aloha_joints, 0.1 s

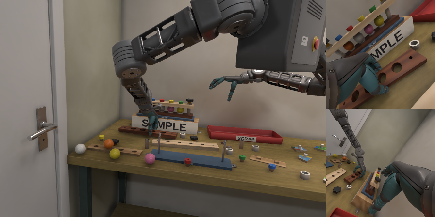R joints -44 31 25 139 83 -44 -47, 355 -263 1097, 38 32 -87, 67 55 50, 96, tips 15 -12 123, 21 106 124, 4 106 125, -13 107 122. L joints 61 28 -99 75 78 -27 -13, 543 46 885, -1 1 -100, -50 87 2, 48, tips 16 -15 124, 21 -77 125, 4 -78 125, -13 -77 122. Torso joints 526. Base. Camera -300 793 1263, 70 -68 -22, -68 -73 6
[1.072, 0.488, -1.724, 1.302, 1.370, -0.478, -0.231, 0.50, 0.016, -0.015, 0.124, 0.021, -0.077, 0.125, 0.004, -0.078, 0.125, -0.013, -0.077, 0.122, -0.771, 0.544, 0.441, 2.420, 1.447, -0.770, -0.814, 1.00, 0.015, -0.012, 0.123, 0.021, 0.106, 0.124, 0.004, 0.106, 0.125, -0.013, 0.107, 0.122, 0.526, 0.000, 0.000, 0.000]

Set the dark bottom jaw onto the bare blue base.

[1.145, 0.536, -1.734, 1.407, 1.346, -0.523, -0.150, 0.34, 0.019, -0.059, 0.109, 0.020, -0.051, 0.118, 0.005, -0.063, 0.121, -0.013, -0.071, 0.121, -0.770, 0.545, 0.441, 2.421, 1.446, -0.770, -0.813, 1.00, 0.015, -0.012, 0.123, 0.021, 0.106, 0.124, 0.004, 0.106, 0.125, -0.013, 0.107, 0.122, 0.526, 0.000, 0.000, 0.000]
